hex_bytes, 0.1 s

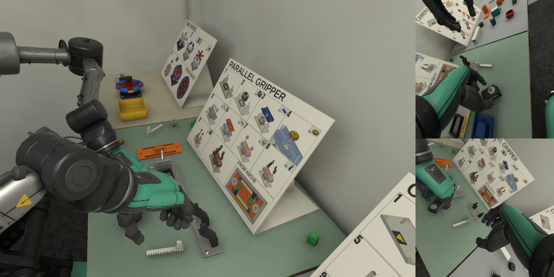R -82 362 296, -1 100 0, 66 0 75, 40, tips 15 19 124, 21 74 126, 4 74 125, -12 75 122, -28 77 109. L -171 477 436, 0 100 0, -81 0 58, 26, tips 15 -18 125, 15 -75 126, 6 -44 74, -10 -40 66, -21 -39 60. Base. Camera 1342, 1 55 84, 100 -2 0

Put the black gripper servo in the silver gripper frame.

8008008008008008009398008008008008008008008008008008008008008008007FA7FC82A800800800BB5800800800800800800800800800800800800800800800800800800
